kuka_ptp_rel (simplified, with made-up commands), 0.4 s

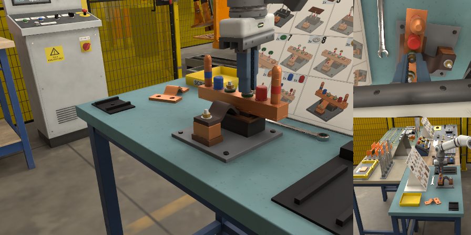R joints 32 46 70 0 64 -144, 622 -356 951, 1 -1 -100, -93 -37 0, 12. Torso joints 480. Base. Camera 253 -817 1120, 40 84 -36, 89 -45 -6

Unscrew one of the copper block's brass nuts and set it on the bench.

PTP_REL {A1 0.06, A2 0.16, A3 -0.26, A4 0.22, A5 0.17, A6 -19.23}
GRIP(27.1)
